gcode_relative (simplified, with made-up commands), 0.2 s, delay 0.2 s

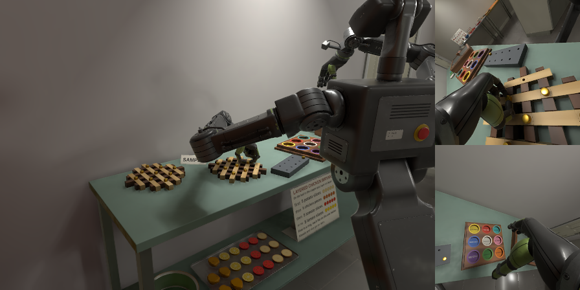R 463 -104 328, 1 0 -100, 100 0 1, 96, tips 15 -12 123, 21 106 124, 4 106 125, -13 107 122, -28 104 102. L 414 263 16, 1 -4 -100, 9 99 -4, 2, tips 19 -34 106, 18 -57 108, 6 -45 63, -10 -43 56, -22 -42 51. Base. Camera -663 638 484, 92 -21 -32, -22 -98 0

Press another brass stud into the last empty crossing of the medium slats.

T1 G91 G1 X-0.8 Y0.2 Z0.3
T2 G91 G1 X-0.9 Y0.5 Z2.4 A0.0 B0.0 C0.0 S15.4
T2 M100 (thumb) -0.9 5.6 0.8
T2 M100 (index) -1.1 -8.7 -1.0
T2 M100 (middle) 0.0 1.0 5.1
T2 M100 (ring) 0.2 1.8 3.1
T2 M100 (little) 0.7 2.0 2.1
